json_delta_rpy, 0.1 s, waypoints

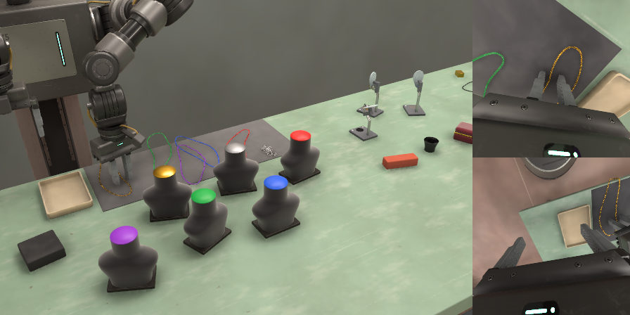R 449 -82 153, 0 0 -100, 0 100 0, 110. L 513 136 12, 0 0 -100, 32 -95 0, 25. Camera 1556 20 684, -79 32 -53, 40 92 -3

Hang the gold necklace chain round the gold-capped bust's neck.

{"right": {"position": {"x": 0.0, "y": -0.1, "z": 0.0}}, "left": {"position": {"x": 0.1, "y": 0.0, "z": -0.2}, "grip": 0.00}}
